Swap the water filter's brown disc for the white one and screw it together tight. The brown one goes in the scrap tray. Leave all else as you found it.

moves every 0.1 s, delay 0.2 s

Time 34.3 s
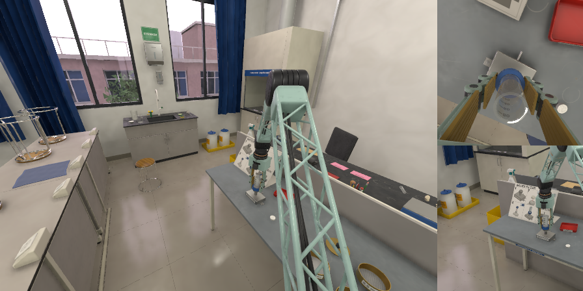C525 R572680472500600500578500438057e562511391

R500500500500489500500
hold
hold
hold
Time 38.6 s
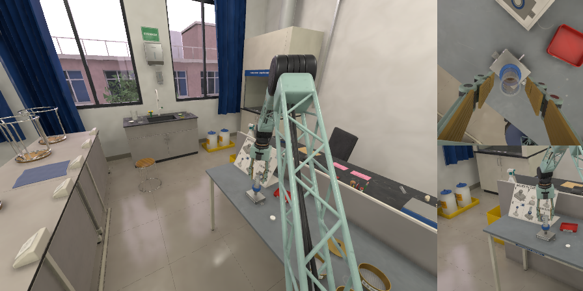C525 R572663473500600500588500452070e561501383

R500534500500519500500
R500525500501519500500
R500517500501518500500
R500509500501514500472
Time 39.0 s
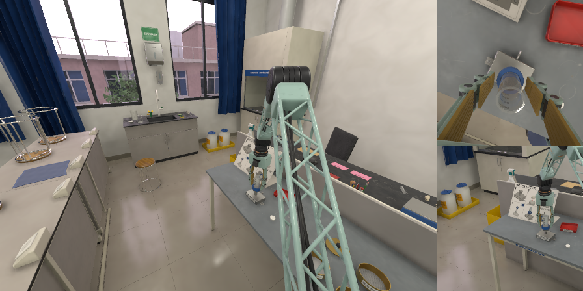C525 R572676472500600499570500429070e561508389

R500504500500507500500
hold
hold
hold
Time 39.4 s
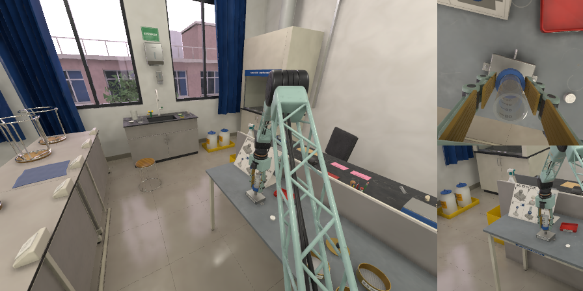C525 R572680472500600500557500418058e562511391

hold
R500500500500509500500
R500500501500525500500
R500500501500537500500
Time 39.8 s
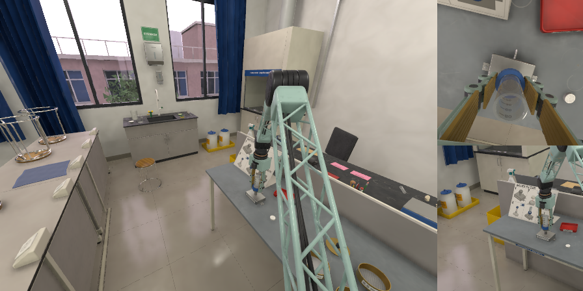C525 R572680472500600500557500418057e562511391

R500500500500541500500
R500500500500541500500
R500500500500517500500
R500499500500484500500
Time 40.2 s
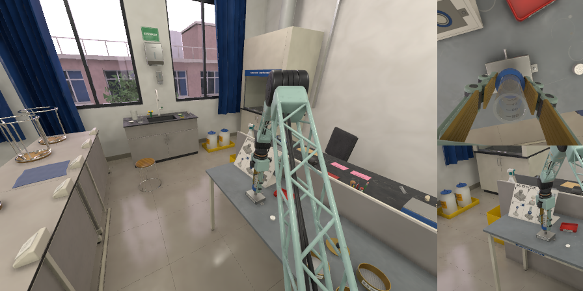C525 R572680472500600500507500400057e562511391

R500499500500464500500
R500499500500459500500
R500499500500459500500
R500499500500459500500
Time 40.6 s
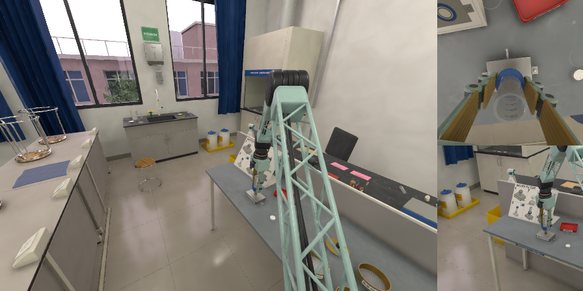C525 R572680472500600500537500407057e562511391

R500499501500459500500
R500499500500459500500
R500500500500461500513
R500500500501474500500
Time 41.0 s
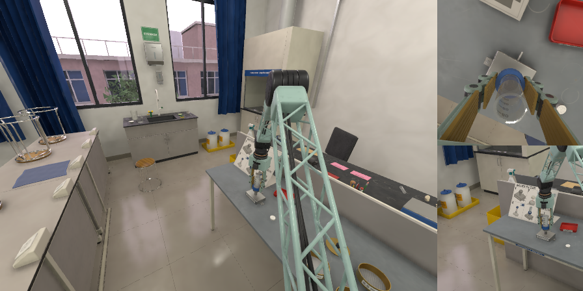C525 R572680473500600500584500445057e562511391

hold
R500500500500499500500
hold
hold
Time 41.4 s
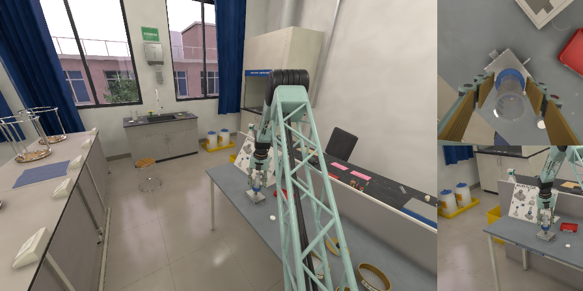C525 R572680473500600500594500466070e562510391

hold
R500493500500501500500
R500486500500502500500
R500477500500502500500
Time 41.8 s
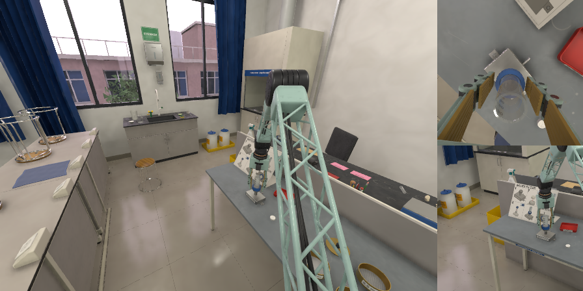C525 R572679472500600500594500466070e561510390

R500474500500502500500
R500477500500502500500
R500485500499502500500
R500494500499502500500
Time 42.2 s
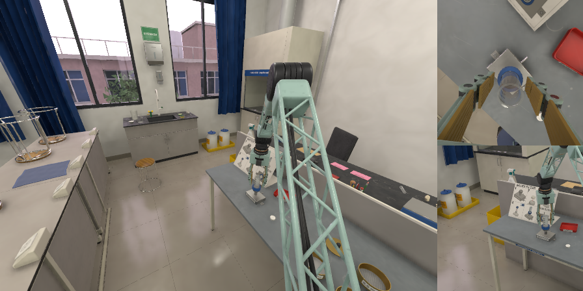C525 R572670473500600501593500463070e561506387

hold
hold
R500501501500500500460
R500500500500500500460
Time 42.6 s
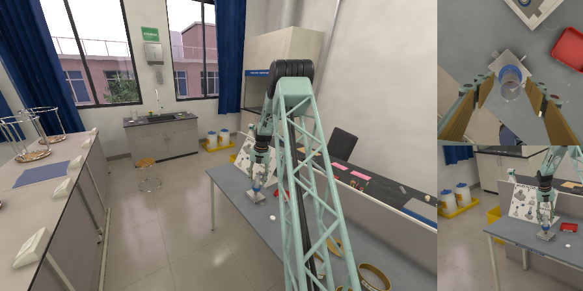C525 R572667472500600500592500461070e561504385

R500500500500500500460
hold
R500500500500500500465
hold
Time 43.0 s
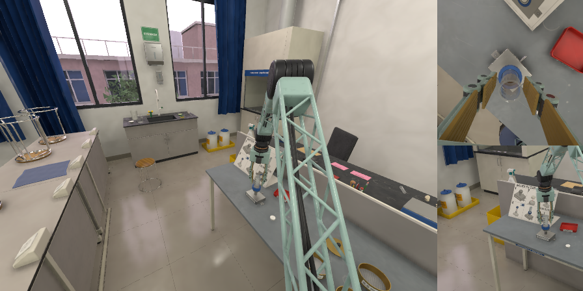C525 R572667473500600500592500461046e561504386

hold
hold
R500499500
R500493500
R500486500
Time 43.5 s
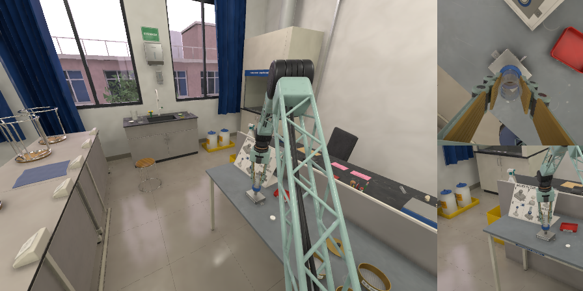C525 R572667472500600500592500461039e561504386

R500481500
R500483500
R500490500
R500496500
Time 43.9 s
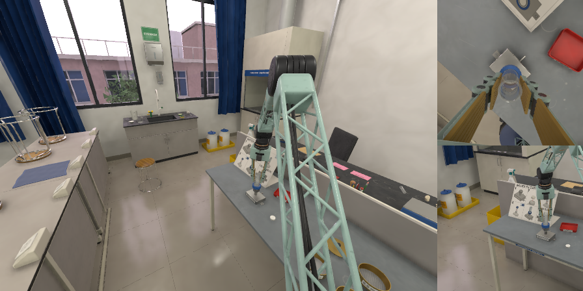C525 R572661473500600500592500461039e560500383

hold
hold
R493499505500499500500
R483499511500497500500
